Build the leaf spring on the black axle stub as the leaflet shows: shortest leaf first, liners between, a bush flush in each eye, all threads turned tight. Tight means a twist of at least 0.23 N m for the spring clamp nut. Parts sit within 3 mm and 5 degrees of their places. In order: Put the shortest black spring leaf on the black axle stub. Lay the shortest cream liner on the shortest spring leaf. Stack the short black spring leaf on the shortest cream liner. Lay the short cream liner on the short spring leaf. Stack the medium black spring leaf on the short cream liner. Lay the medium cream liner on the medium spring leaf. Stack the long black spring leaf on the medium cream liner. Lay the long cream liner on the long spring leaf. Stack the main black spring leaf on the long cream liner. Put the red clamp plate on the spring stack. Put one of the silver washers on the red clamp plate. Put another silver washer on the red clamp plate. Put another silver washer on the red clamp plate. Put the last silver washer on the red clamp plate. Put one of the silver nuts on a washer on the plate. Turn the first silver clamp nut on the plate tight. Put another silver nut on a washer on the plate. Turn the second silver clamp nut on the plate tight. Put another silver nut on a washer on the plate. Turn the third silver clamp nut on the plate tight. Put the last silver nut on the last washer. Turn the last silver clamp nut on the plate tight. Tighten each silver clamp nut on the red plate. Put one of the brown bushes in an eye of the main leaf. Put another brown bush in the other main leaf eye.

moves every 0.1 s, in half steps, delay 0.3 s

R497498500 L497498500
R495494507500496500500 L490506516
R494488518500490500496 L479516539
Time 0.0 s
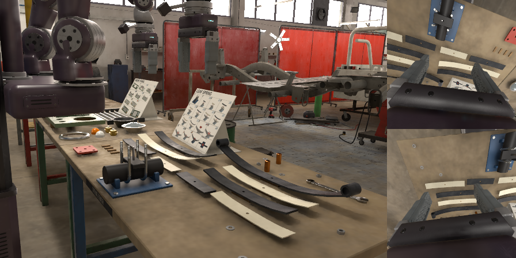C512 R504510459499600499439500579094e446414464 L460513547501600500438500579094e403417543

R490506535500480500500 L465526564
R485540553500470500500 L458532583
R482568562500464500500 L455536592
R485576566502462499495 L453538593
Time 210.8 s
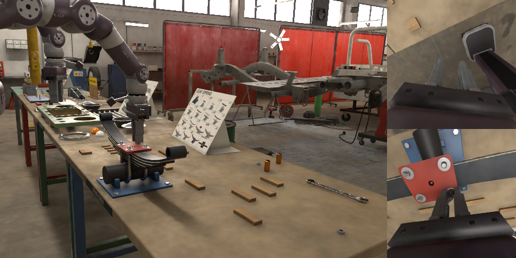C512 R455574535500600500459500591016e421473490 L373543569500600500498500400032e348429537

R495498497500610503500
R493498498500612500500
R493498498500612500500
R494498500501612502500
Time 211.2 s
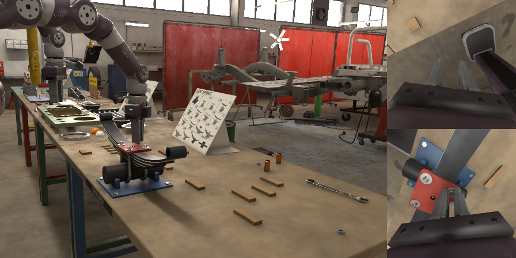C512 R455574534500600499546500589016e421474490 L373543569500600500498500400032e348429537

R494498500501612502500
R496498498501604502500
R496498498501566502500
R497498500501526502500
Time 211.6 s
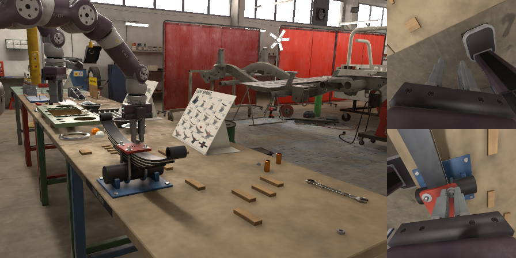C512 R455574534500600499593500537016e421473490 L373543569500600500498500400032e348429537

hold
hold
R497498500501500502510
R497498500500500500508
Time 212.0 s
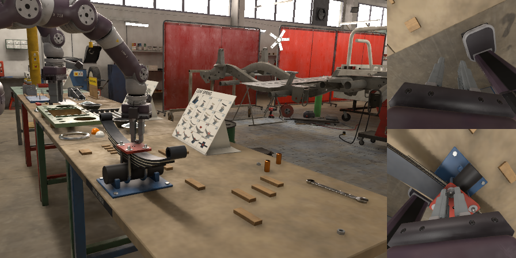C512 R454574534500600499599500488016e421474490 L373543569500600500498500400032e348430537

hold
hold
R497498497501492502500
R499498496501454502500
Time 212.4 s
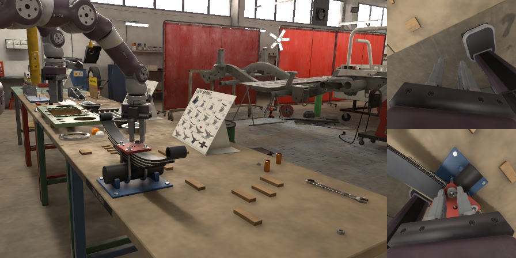C512 R454574534500600499599500488025e421474490 L373543569500600500498500400032e348430537

R500498497500414500500
R500498497500392500500
R499498498500388500500
R499498498502388499500
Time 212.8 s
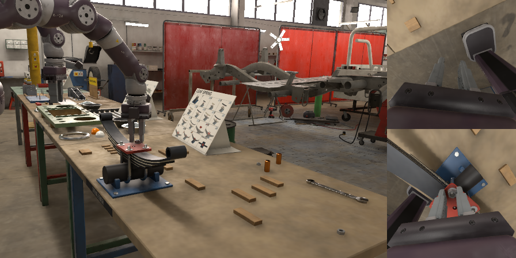C512 R454574534500600500600500500024e421474490 L373543569500600500498500400032e348430537

R499498498502388499500
R499498496500388500500
R499498496500388500500
R500498497500388500500
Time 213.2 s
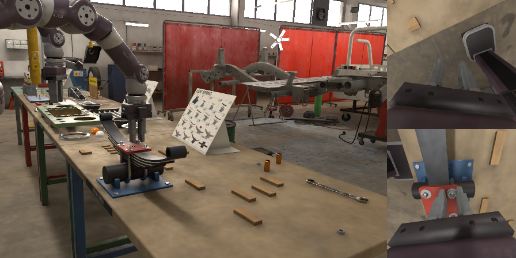C512 R454574535500600500563500578024e421474490 L373543569500600500498500400032e348430537

R499498498500388500500
R499498498500388500500
R497498497500388500500
R499498496500388500500
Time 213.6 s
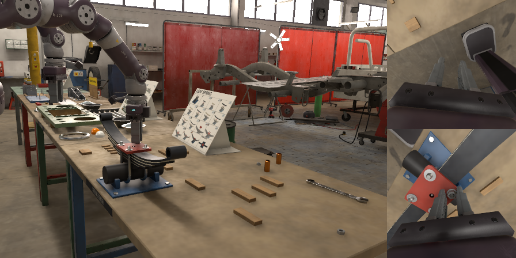C512 R454574534500600499487501599024e421474490 L373543569500600500498500400032e348430537

R500498497500388500500
R500498497500390500500
R500498497500388500500
R499498498502388499500
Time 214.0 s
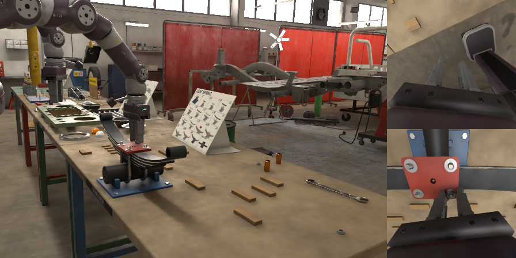C512 R454574534500600499420500560024e421474490 L373543569500600500498500400032e348430537

R499498498502388499500
R499498496500388500500
R499498496500388500500
R500498497500388500500
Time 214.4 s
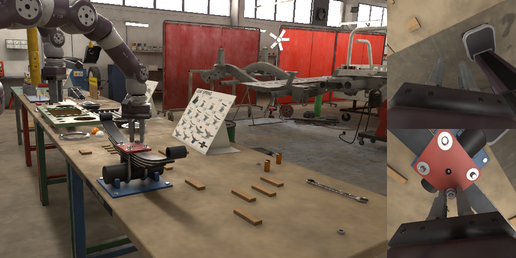C512 R454574535500600500401500483024e421474490 L373543569500600500498500400032e348430537

R499498498502390499500
R499498498502388499500
R499498498500388500500
R499498496500388500500
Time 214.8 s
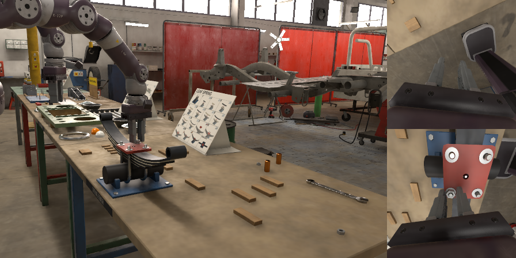C512 R454574534500600499444499417024e421474490 L373543569500600500498500400032e348430537

R499498496500396500500
R500498497502434499500
hold
R499498498501496502500
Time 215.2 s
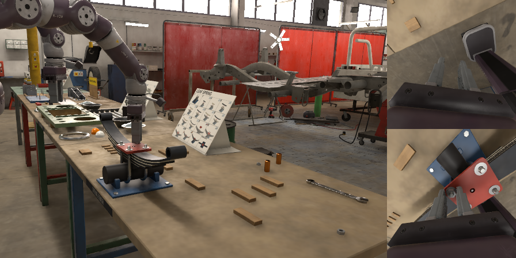C512 R454574534500600499520499402024e421474490 L373543569500600500498500400032e348430537

R497498497500500500476
R500498497500500500500
hold
hold
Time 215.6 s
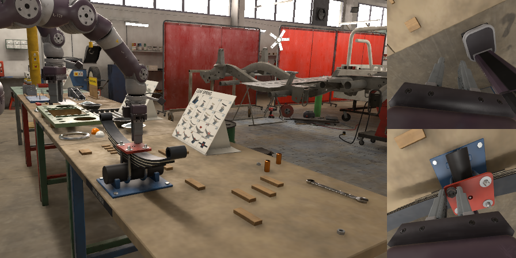C512 R454574535500600500539500408024e421474490 L373543569500600500498500400032e348430537

R499498498500508500500
R499498498500544500500
R499498498500582500500
R500498497500602500500
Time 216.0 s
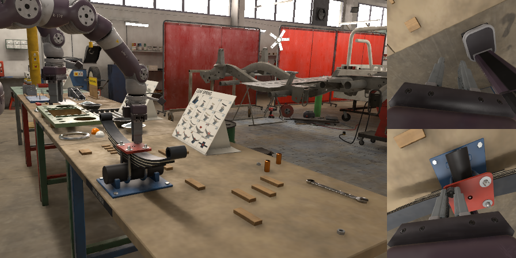C512 R454574534500600499539499408016e421474490 L373543569500600500498500400032e348430537

R500498497500608500500
R499498496500608500500
R499498496500608500500
R499498496500608500500
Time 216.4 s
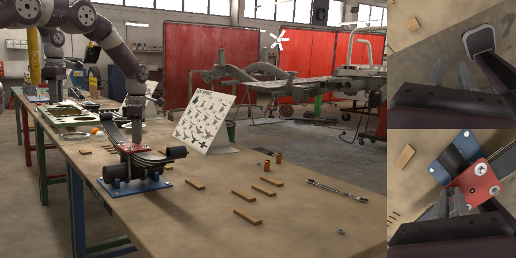C512 R454574535500600500482500402016e421474490 L373543569500600500498500400032e348430537

R499498496500608500500
R498498494498608501500
R498498494498608501500
R498498494498608501500
